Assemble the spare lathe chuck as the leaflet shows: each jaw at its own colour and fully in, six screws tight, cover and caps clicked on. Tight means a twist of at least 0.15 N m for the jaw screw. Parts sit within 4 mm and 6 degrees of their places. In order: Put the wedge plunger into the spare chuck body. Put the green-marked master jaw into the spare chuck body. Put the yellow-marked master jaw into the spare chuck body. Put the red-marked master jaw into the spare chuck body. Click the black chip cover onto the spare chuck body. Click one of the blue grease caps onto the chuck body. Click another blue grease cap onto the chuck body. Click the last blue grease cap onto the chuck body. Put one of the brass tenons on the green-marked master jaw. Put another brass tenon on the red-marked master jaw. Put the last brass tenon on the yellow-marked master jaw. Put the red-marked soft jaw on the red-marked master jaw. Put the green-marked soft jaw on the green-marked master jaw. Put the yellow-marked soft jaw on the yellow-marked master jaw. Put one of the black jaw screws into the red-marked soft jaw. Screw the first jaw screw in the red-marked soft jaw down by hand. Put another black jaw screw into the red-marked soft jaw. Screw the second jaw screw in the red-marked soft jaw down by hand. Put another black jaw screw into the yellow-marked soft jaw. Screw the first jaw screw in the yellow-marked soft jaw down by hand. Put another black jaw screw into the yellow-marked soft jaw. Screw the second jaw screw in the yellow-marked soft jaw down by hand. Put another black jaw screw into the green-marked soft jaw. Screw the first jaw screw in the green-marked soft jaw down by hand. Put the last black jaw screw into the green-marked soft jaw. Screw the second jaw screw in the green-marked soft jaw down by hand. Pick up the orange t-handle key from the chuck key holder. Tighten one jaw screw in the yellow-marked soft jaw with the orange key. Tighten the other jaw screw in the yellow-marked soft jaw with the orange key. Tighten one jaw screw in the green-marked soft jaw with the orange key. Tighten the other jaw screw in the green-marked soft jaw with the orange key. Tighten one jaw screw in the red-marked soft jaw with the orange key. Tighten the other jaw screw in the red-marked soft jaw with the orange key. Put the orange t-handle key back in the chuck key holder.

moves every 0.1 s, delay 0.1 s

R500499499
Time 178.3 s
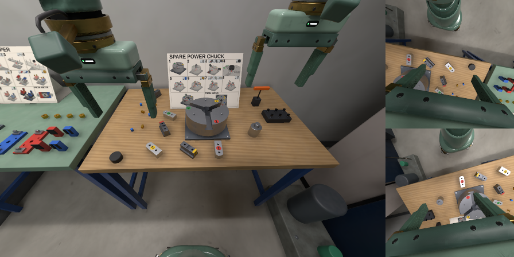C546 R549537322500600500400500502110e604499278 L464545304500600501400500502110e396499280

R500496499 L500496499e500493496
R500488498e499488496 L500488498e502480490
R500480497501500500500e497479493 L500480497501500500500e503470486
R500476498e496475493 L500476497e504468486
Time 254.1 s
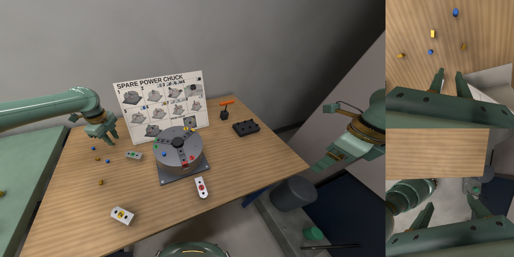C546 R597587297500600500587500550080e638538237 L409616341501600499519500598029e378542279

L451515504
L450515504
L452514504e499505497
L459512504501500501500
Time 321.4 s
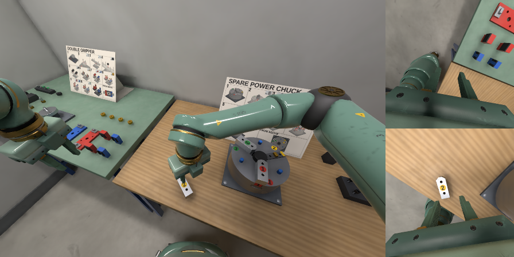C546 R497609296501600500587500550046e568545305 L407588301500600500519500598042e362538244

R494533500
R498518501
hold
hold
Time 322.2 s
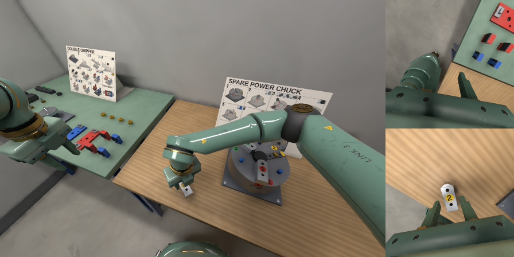C546 R492623297500600500587500549046e563554304 L407588301500600500519500598042e362538244

R500511499
R501513499
R501513499
R500512499
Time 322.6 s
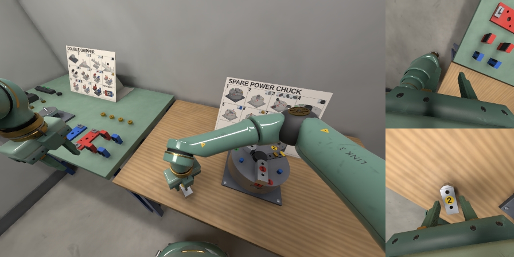C546 R492627297500600500587500549046e562556304 L407588301500600500519500598042e362538244

R500511500
R500507500
hold
hold
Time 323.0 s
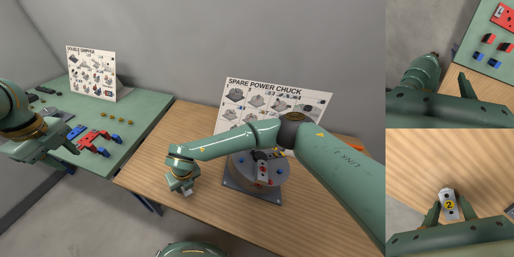C546 R492631297500600500587500549046e562559303 L407588301500600500519500598042e362538244

R500499499500500500474
hold
hold
hold
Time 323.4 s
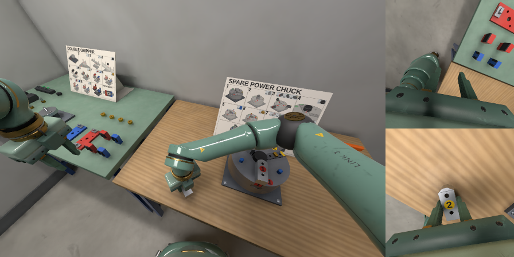C546 R492631296500600500587500549031e562559303 L407588301500600500519500598042e362538244

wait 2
R501484500
R503468501500499501500
R508456502500497500500
R514450503500495500500
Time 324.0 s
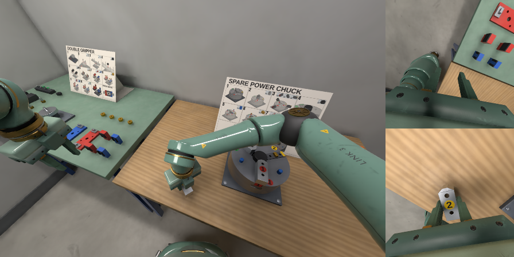C546 R493625297500600500587500549032e563555304 L407588301500600500519500598042e362538244

R523452506500491500500
R532459508500487499500
R541467510500484499500
R547475511500482500500
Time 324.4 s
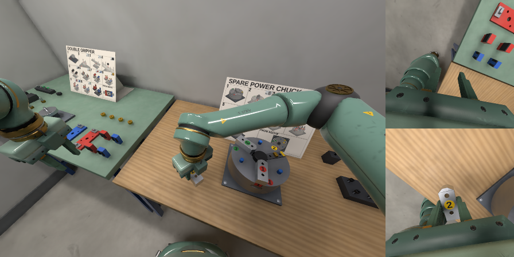C546 R502605299500600501580500560032e574541305 L407588301500600500519500598042e362538244

R551484512500480500500
R553490512500479499500
R554492512500479499500
R554493512500479499500
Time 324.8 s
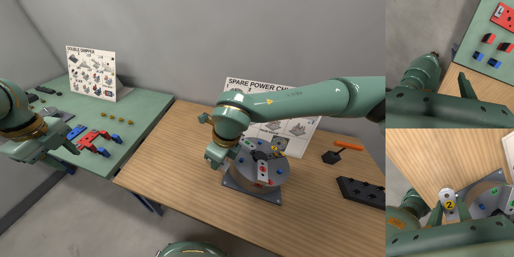C546 R523597304499600501559500581032e595532297 L407588301500600500519500598042e362538244

R554494513500478500500
R554494513500478500500
R555494513500479499500
R554494513500479499500
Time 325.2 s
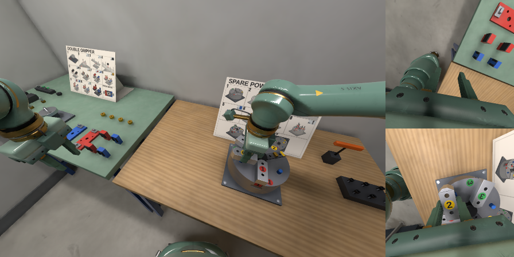C546 R546595309498600501530500595032e614528283 L407588301500600500519500598042e362538244

R554494513500479499500
R554495513500479499500
R550503512500481499500
R542511510500484499500
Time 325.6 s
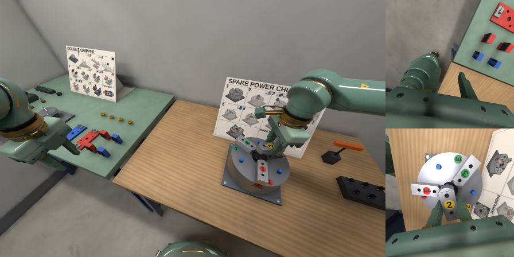C546 R570592315499600500499500600032e626528269 L407588301500600500519500598042e362538244

R525518505500490499500
R510521501
R502513500
R500504500500500500500
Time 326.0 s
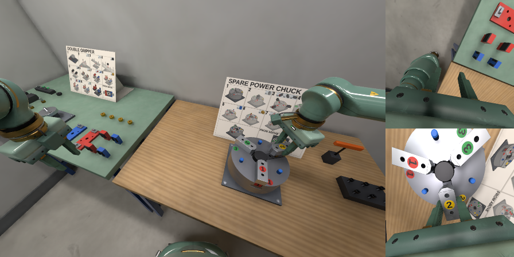C546 R581599317499600500484500599032e629531264 L407588301500600500519500598042e362538244

hold
hold
hold
R500501499
R500503500
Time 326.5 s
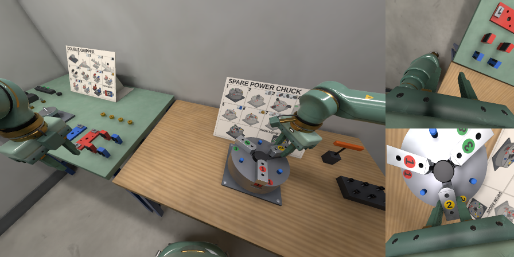C546 R581601317499600500483500599032e629531264 L407588301500600500519500598042e362538244

R500504500
R500504500501501500500
R500504499
R500504499
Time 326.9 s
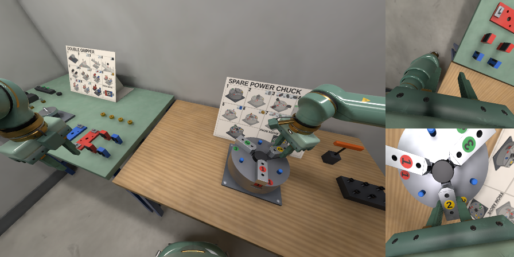C546 R581603317499600501484499599032e629532264 L407588301500600500519500598042e362538244

R500504500
R500504500
R500504499
R500503499
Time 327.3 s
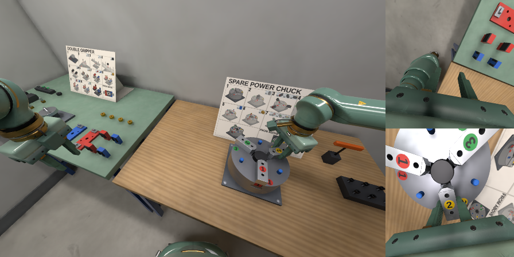C546 R581605317499600501484499599032e629533265 L407588301500600500519500598042e362538244

R500502499
hold
hold
R500499500500500500500
hold
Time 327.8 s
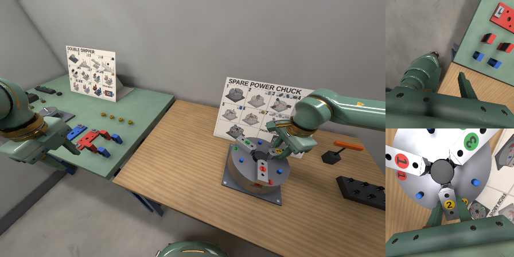C546 R581605317500600501484499599032e629533265 L407588301500600500519500598042e362538244

hold
hold
R500500499500500500514
R500500500500500500510
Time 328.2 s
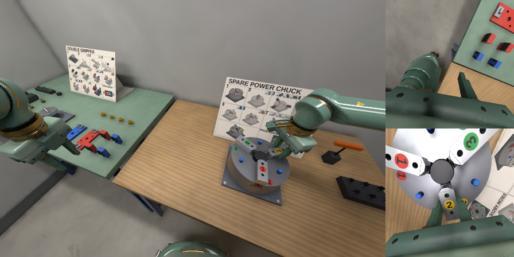C546 R581605317500600501484499599037e629533265 L407588301500600500519500598042e362538244

hold
hold
R500499499
R500489499
R500476499499500500500
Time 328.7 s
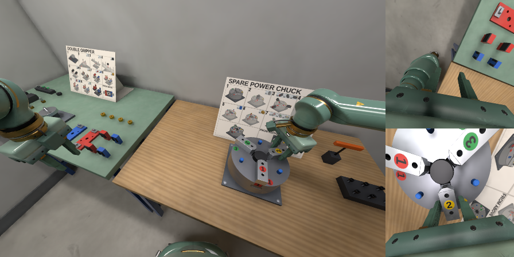C546 R581605318500600501484499599042e629533265 L407588301500600500519500598042e362538244

R512478494
R529491487500500500484
R542504482
R546512480499500500500
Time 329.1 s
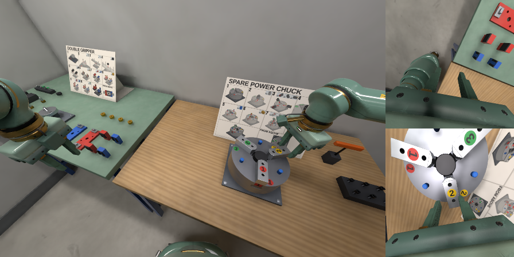C546 R587598315500600500484500599040e632532258 L407588301500600500519500598042e362538244

R547516479
R548517479
R549517479
R549517479
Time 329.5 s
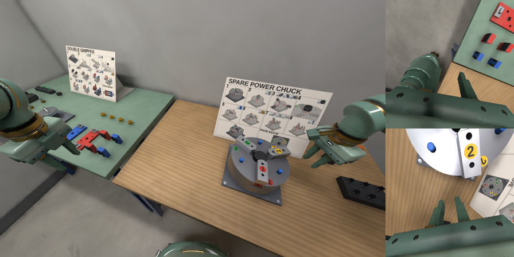C546 R607604306499600500484500599026e637538241 L407588301500600500519500598042e362538244

R548517479
R548517479
R549517479
R548517479e498508479
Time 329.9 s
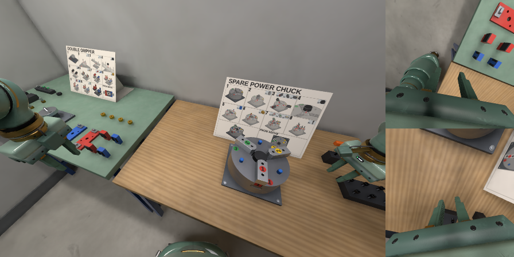C546 R628612297499600500484500599026e638543226 L407588301500600500519500598042e362538244

R542514483e498508485
R533511486e499505491
R521507491e499503494
Re500501499
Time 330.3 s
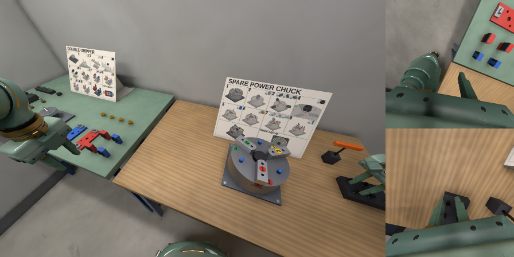C546 R647619289499600500484500599026e638546219 L407588301500600500519500598042e362538244

hold
hold
hold
hold
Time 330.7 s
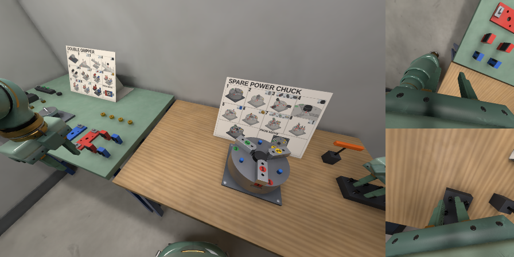C546 R649619288500600500484500599026e638546219 L407588301500600500519500598042e362538244

R502505500
R504510501
R503512500
R501511500
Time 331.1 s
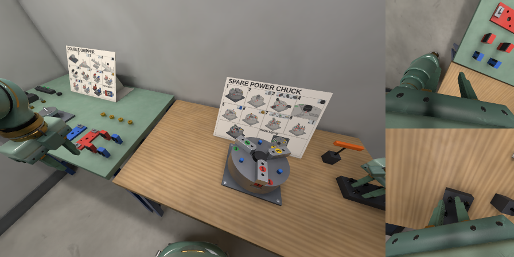C546 R650622288500600500484500599026e638546220 L407588301500600500519500598042e362538244

R500506500
hold
hold
R500500499500500500474
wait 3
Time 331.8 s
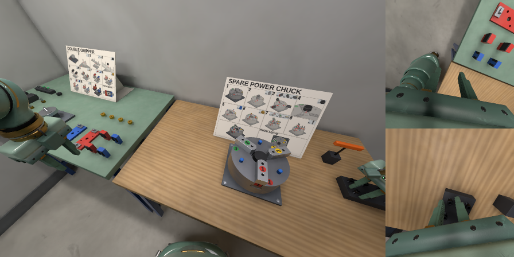C546 R650625288500600499484501599026e638546221 L407588301500600500519500598042e362538244

hold
hold
hold
hold
R499483500
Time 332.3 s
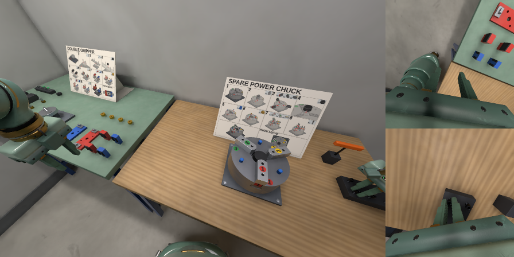C546 R650625288500600499484501599011e638546221 L407588301500600500519500598042e362538244

R498466501501499500500
R493455501500497500500
R486451502500494500500
R474455505500488500500
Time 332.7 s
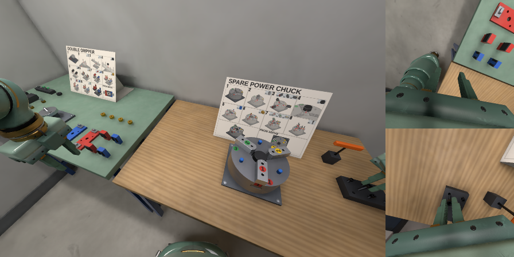C546 R647610289500600501481499598011e637545218 L407588301500600500519500598042e362538244

R462462507499482500500
R452474508499478500500
R447485509500476500500
R445491510500475501500
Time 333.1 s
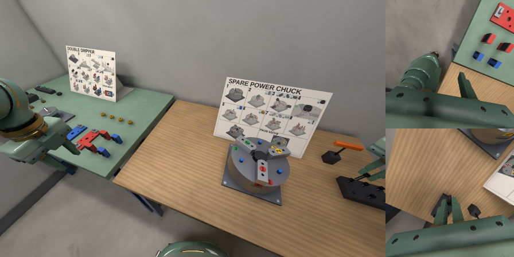C546 R630596292501600501455500590011e638543219 L407588301500600500519500598042e362538244

R443493509500475501500
R444494509500475501500
R444494509500475501500
R443494510500474501500
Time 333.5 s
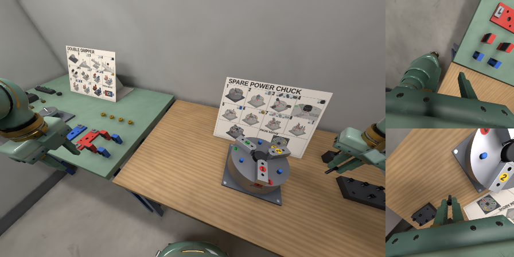C546 R606593296501600501426500567011e638540229 L407588301500600500519500598042e362538244

R443494510500474501500e494488544
R443494509500474501500e490486547
R443493509500475501500e485484550
R444494509500475501500e481488550
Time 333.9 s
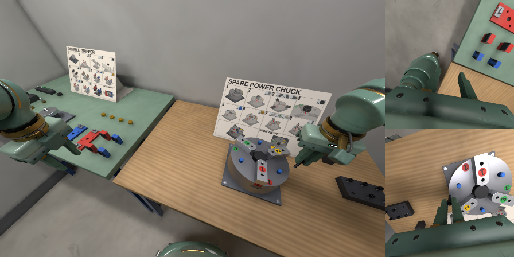C546 R582591301500600501406500534011e636536248 L407588301500600500519500598042e362538244

R448495509500476501500e476489548
R459500506500481501500
R472503504500488501500
R487504502500494501500
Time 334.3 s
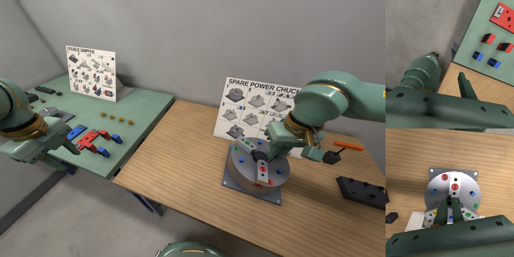C546 R563590304500600500400500504011e627531268 L407588301500600500519500598042e362538244

R496501501
hold
hold
R500500499
R500502499500500499500
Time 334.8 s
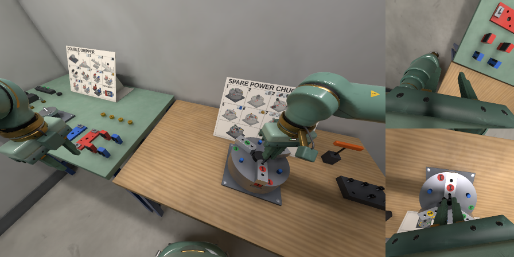C546 R561590305499600500400499501011e625531271 L407588301500600500519500598042e362538244

R500503499500500498500
R500503500
R500503500
R500504500
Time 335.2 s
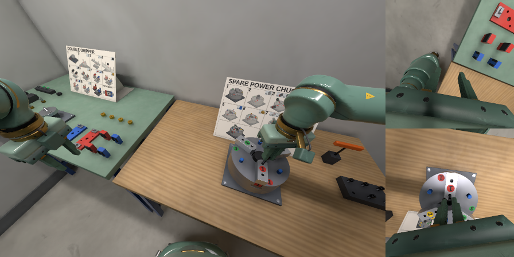C546 R561591305501600500400501501011e624531272 L407588301500600500519500598042e362538244

R500505500
R500505500
R500504499
R500504499
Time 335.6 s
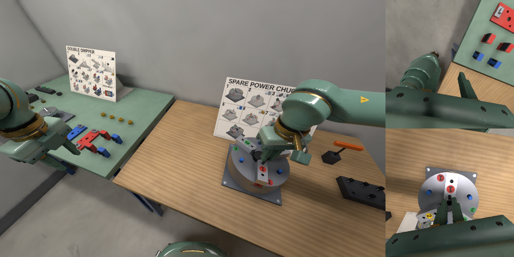C546 R561594305501600500400501501011e624532272 L407588301500600500519500598042e362538244

R500505499
R500505500
R500505500
R500505500
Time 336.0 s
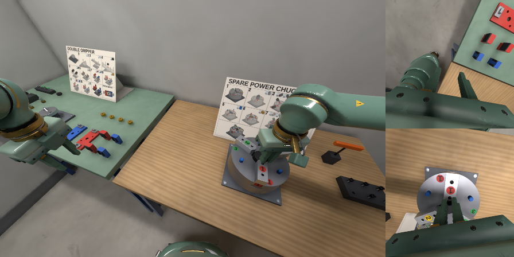C546 R561596305501600500400501501011e624533272 L407588301500600500519500598042e362538244

R500504499
R500504499
R501505499
R500505500
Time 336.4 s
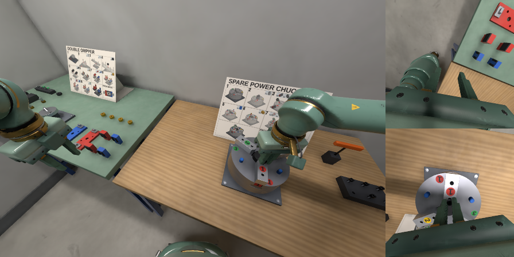C546 R561598305501600500400501501011e624534272 L407588301500600500519500598042e362538244

R500504500
R500504500
R500504499
R500500500
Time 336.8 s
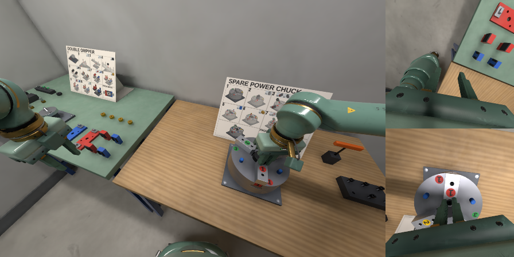C546 R561600305501600500400501501011e624535272 L407588301500600500519500598042e362538244

hold
hold
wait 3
R500500499499525500500
R500500499499550500500
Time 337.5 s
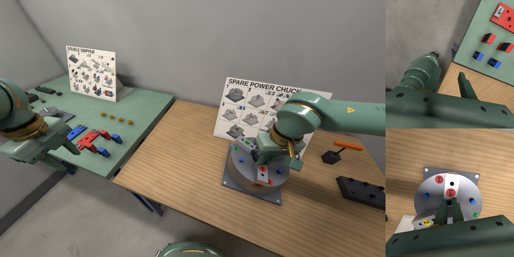C546 R561600305501600500400501501011e624535272 L407588301500600500519500598042e362538244

R500500499500558500500
R500500499500559500500
R500500499500559500500
R500500499500560500500
